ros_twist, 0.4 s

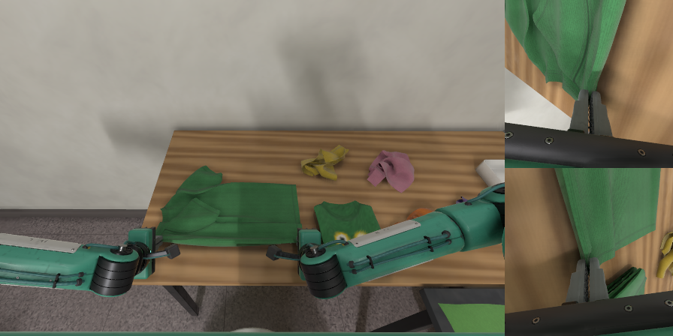R 419 -134 790, 64 0 -77, 77 0 64, 3. L 421 266 789, 64 1 -77, -77 0 -64, 3. Base. Head 0 49. Camera 132 1 1430, 66 0 -75, 0 -100 0

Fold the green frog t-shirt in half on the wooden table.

right_twist: {linear: {x: -0.014, y: 0.001, z: -0.009}, angular: {x: 0.00, y: 0.00, z: 0.00}}
right_gripper: {position: 0.001}
left_twist: {linear: {x: -0.016, y: 0.001, z: -0.009}, angular: {x: 0.00, y: 0.00, z: 0.00}}
left_gripper: {position: 0.001}
cmd_vel: {linear: {x: 0.000, y: 0.000}, angular: {z: 0.000}}
head: {pan: 0.00, tilt: 0.00}
